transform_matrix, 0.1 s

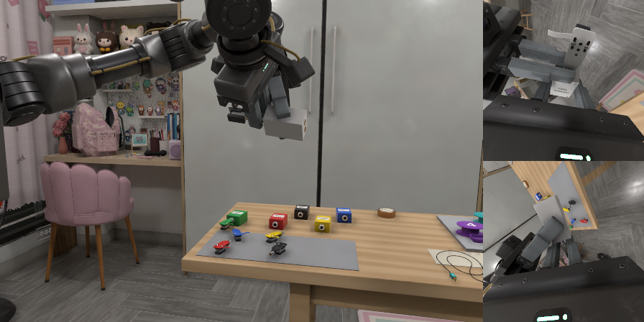R 559 225 328, -1 75 -66, -31 -63 -71, 15. L 598 224 319, 29 -64 -71, -1 74 -67, 40. Camera 674 -374 348, -23 96 -15, 97 23 0
right matrix: 0.951 -0.309 -0.012 0.559 -0.196 -0.634 0.748 0.225 -0.239 -0.709 -0.664 0.328; gripper: 0.015
left matrix: -0.956 -0.013 0.291 0.598 -0.204 0.743 -0.637 0.224 -0.208 -0.669 -0.713 0.319; gripper: 0.040

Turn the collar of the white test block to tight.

right matrix: 0.949 -0.315 0.005 0.559 -0.181 -0.534 0.826 0.226 -0.257 -0.784 -0.564 0.326; gripper: 0.000
left matrix: -0.955 -0.012 0.295 0.598 -0.206 0.743 -0.637 0.225 -0.211 -0.670 -0.712 0.319; gripper: 0.000
